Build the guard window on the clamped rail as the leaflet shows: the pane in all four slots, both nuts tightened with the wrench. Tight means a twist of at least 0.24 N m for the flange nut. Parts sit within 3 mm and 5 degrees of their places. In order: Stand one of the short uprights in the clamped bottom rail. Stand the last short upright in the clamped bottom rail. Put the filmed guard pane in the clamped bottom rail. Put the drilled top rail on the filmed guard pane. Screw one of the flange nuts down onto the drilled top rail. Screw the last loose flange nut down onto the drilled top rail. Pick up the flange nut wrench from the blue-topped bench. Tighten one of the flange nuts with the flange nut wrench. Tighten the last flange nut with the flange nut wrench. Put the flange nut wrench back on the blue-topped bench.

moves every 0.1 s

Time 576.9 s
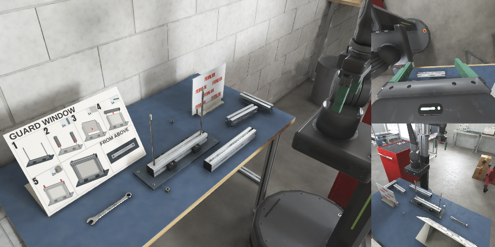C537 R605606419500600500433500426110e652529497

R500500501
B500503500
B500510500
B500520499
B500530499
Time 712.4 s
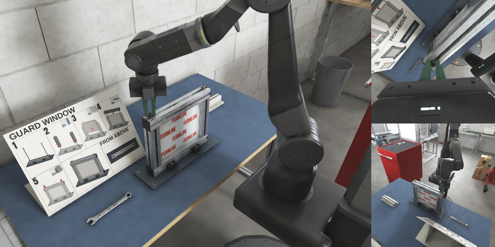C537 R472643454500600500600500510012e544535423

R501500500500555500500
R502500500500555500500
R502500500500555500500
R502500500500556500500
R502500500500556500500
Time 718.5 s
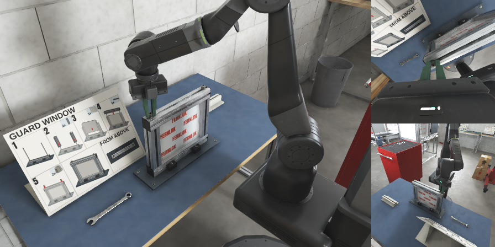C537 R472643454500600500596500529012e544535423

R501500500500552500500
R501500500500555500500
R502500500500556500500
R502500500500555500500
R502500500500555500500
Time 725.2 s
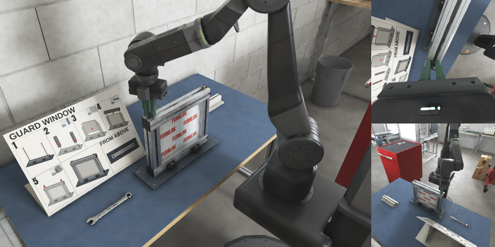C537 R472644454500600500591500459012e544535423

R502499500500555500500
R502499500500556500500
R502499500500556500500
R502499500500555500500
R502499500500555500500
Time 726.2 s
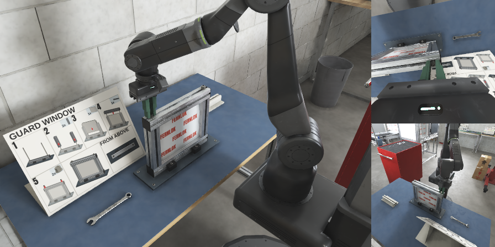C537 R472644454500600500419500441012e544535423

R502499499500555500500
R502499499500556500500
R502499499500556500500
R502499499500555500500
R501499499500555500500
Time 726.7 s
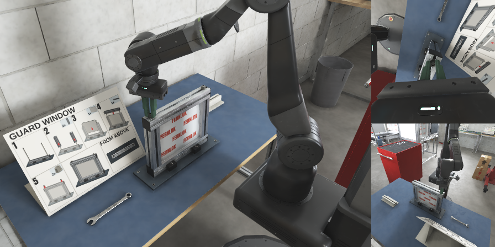C537 R472644454500600500405500531012e544535423

R501499499500555500500
R501499499500554500500
R501499499500548500500
R501499500500539500515
R501499500500525500510
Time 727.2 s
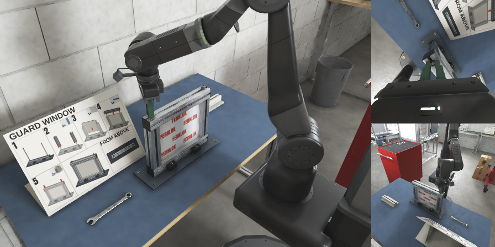C537 R472644454500600500471500596012e544535423

R501499500500511500500
R501499500500503500500
hold
hold
hold
hold
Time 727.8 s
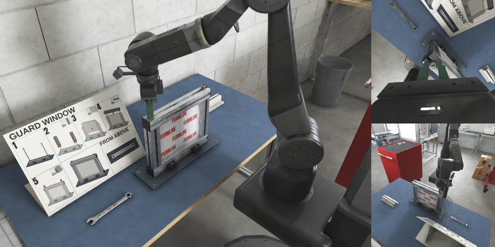C537 R472644454500600500487500599022e544535423

R501500499500488500500
R501500499500475500500
R501499500500461500500
R501499500500450500500
R501499500500446500500
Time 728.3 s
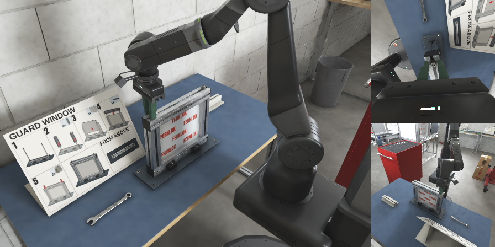C537 R472644454500600500437500578022e543535423

R501499500500445500500
R502499500500445500500
R502500500500444500500
R501500500500444500500
R501499500500445500500
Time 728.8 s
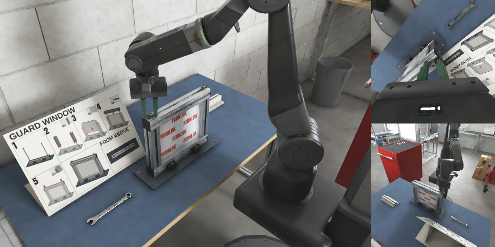C537 R472644454500600500403500474022e544535423

R501499500500445500500
R501500500500445500500
R501500500500445500500
R501499500500444499500
R501499500500444499500
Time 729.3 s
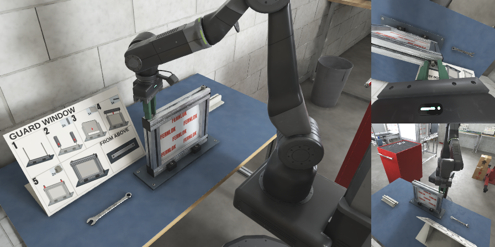C537 R472644454500600500474500403022e544535423

R501500500500445500500
R501499500500445500500
R501499500500445500500
R501499500500445500500
R501500500500446500500
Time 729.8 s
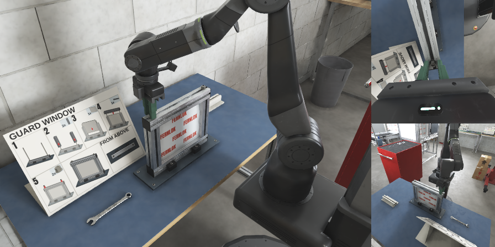C537 R472644454500600500570500429022e543535423

R501499500500456500500
R501499500500468500500
R501499500500483500500
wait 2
R501500500500500500497
hold
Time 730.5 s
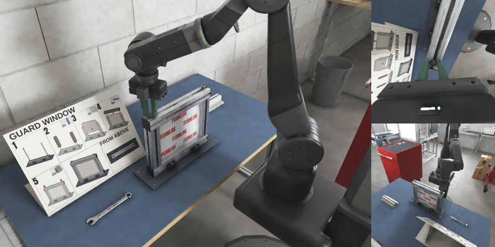C537 R472644454500600500592500461022e543536423

hold
hold
R501499500500500501497
hold
R502499500500500500497
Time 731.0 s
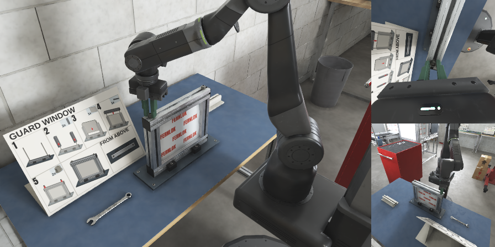C537 R472644454500600500592500462016e544535423

hold
R502499500500500500497
hold
R502499500500503500500
R502500500500519500500
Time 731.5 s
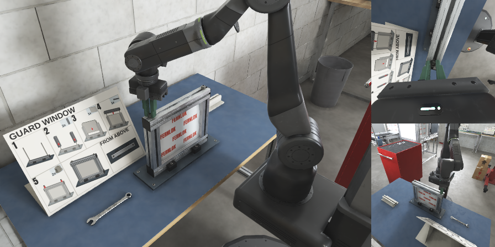C537 R472644454500600500592500460013e544535423

R502500500500536500500
R502500500500547500500
R502500500500553500500
R502500500500556500500
R502500500500556500500
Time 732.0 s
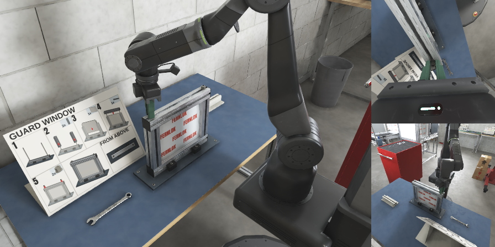C537 R472644454500600500539500408013e544535423

R502500500500556500500
R502500500500556500500
R502500500500555500500
R502500500500555500500
R502500500500556500500
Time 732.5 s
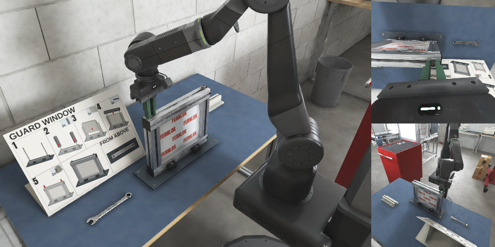C537 R472644454500600500432500427013e543535423

R502500499500556500500
R502500499500556501500
R502500499500556501500
R502500499500555500500
R502500500499555500500
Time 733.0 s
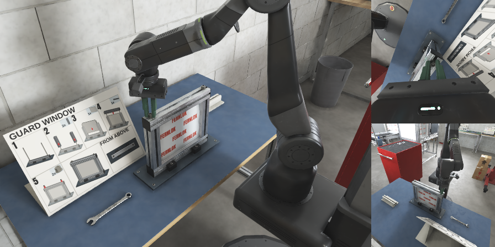C537 R472644454500600501401500512013e544535423

R501500500499556500500
R501499500500555500500
R501499499500551500500
R501500499500544500500
R502500500500526500500
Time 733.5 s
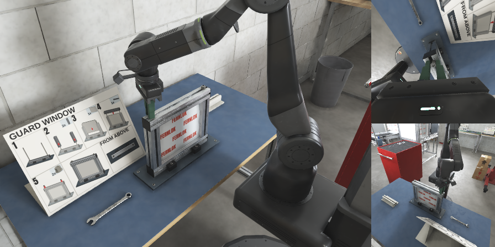C537 R472644454500600500462500593014e543536423

R502499500500509500507
hold
hold
hold
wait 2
R502499500500500500516
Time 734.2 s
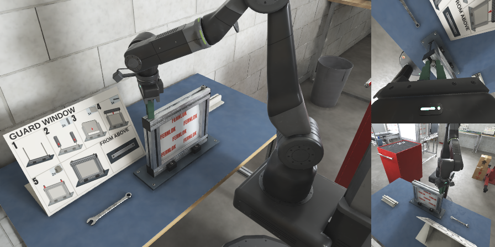C537 R472644454500600500470500595014e543535423

hold
hold
hold
R500494499
R500483499
R495474492500499500510
